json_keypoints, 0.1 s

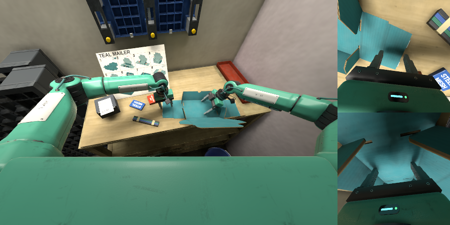R 569 -244 30, -1 50 -86, -100 -2 0, 96. L 563 14 50, -2 -14 -99, -18 97 -13, 59. Base. Head 0 57. Camera 122 -1 657, 54 0 -84, 0 -100 0
{"right": {"points": [570.2, -304.9, 133.6, 627.0, -243.5, 30.0, 511.5, -245.4, 29.9]}, "left": {"points": [565.9, 31.2, 168.9, 556.0, 53.1, 44.8, 570.1, -24.3, 55.5]}, "base": [0.0, 0.0, 0.000], "head": [-0.003, 0.999]}

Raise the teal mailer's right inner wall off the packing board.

{"right": {"points": [568.9, -304.1, 123.2, 626.8, -243.4, 19.7, 511.3, -245.3, 18.5]}, "left": {"points": [562.3, 32.8, 155.8, 561.5, 60.3, 32.4, 564.2, -18.7, 40.4]}}
